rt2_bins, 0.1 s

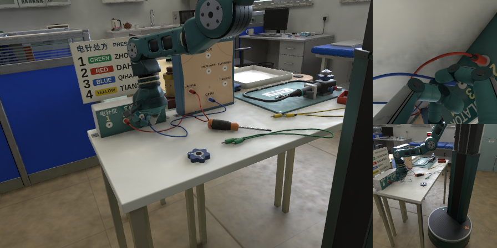R 437 -264 29, 24 -38 -89, 48 -75 45, 16, tips 0 29 107, 8 5 137, -8 5 137. Base. Camera 231 481 348, 11 -92 -39, -99 -8 -7

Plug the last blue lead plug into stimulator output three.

0 130 126 128 128 128 126 254 128 128 128 128 128 128 128 128 128 128 128 128
